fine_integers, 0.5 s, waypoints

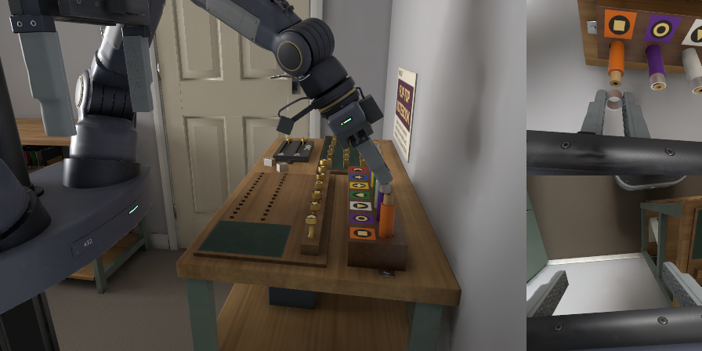R 377 -253 1091, 0 0 -100, 0 100 0, 110. L 646 20 952, 54 0 -84, -1 100 0, 18. Base. Camera 589 -552 1136, -21 92 -32, 98 21 -3
37701,-25254,109085,-21,-31398,7,11000,64566,2015,95224,-72,25666,9,1837,0,0,0

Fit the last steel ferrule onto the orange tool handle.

37686,-25259,109087,-20,-31387,19,11000,64642,2024,94337,-82,25641,-5,1037,2,1,-1
